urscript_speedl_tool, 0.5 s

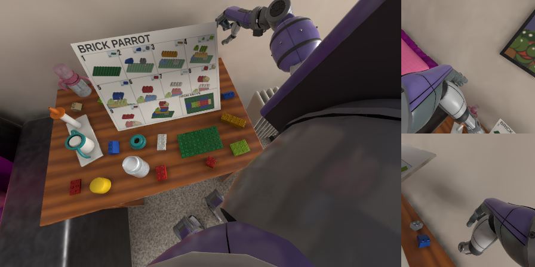R 77 396 604, -45 87 18, -63 -46 63, 24, tips 15 20 124, 15 74 125, 6 44 74, -10 41 66. L -481 86 -8, 38 39 84, 91 4 -42, 96, tips 15 12 123, 21 -106 124, 4 -106 125, -13 -107 122. Base. Head -40 66. Camera 550, 0 91 41, 100 0 0

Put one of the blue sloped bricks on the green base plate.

speedl(in_tool([0.000, -0.035, 0.086, 0.05, 0.40, 0.60]), a=5) # right
rq_move(181) # right
set_thumb([0.000, 0.000, 0.000]) # right
set_index([0.000, 0.000, 0.000]) # right
set_middle([0.000, 0.000, 0.000]) # right
set_ring([0.000, 0.000, 0.000]) # right
speedl(in_tool([0.000, 0.000, 0.000, 0.00, 0.00, 0.00]), a=5) # left
rq_move(0) # left
set_thumb([0.000, 0.000, 0.000]) # left
set_index([0.000, 0.000, 0.000]) # left
set_middle([0.000, 0.000, 0.000]) # left
set_ring([0.000, 0.000, 0.000]) # left
set_base([0.000, 0.000, 0.000])
set_head([0.00, 0.00])
